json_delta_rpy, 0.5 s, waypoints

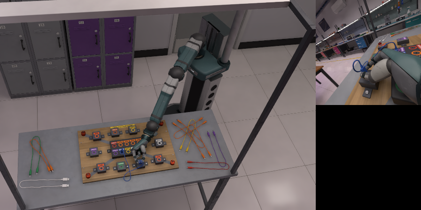R 777 448 54, 32 84 -43, 94 -34 3, 3, tips 20 34 124, 18 60 125, 6 45 63. Base. Camera 1408 1264 1846, -42 -48 -77, -83 55 10

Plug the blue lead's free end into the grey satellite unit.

{"arm": {"position": {"x": -2.3, "y": -0.5, "z": -10.5}, "rotation": {"roll": -0.5, "pitch": 0.4, "yaw": 0.0}, "grip": 0.00, "thumb": {"thumb_x": -1.0, "thumb_y": 31.5, "thumb_z": -13.9}, "index": {"index_x": 3.0, "index_y": -29.5, "index_z": -14.4}, "middle": {"middle_x": -0.1, "middle_y": 0.1, "middle_z": 0.0}}, "base": {"forward": 0.1, "left": 0.0, "turn_left": 0.0}}
